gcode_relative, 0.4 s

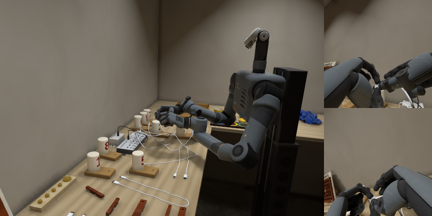R 544 -23 197, 32 88 -35, 95 -27 18, 19, tips 17 31 122, 25 67 124, 6 66 124, -13 40 66. L 559 4 181, 80 -37 -47, -59 -42 -69, 0, tips 17 -34 106, 25 -56 108, 6 -45 63, -14 -43 56. Base. Camera 553 1278 607, 0 -97 -26, -100 0 3

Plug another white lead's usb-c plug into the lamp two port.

T1 G91 G1 X1.5 Y6.5 Z-1.0 A4.7 B13.5 C-4.8 S26.0
T1 M100 (thumb) -0.3 -4.8 1.5
T1 M100 (index) -0.2 1.5 0.6
T1 M100 (middle) 0.0 1.4 0.9
T1 M100 (ring) 0.1 0.0 1.4
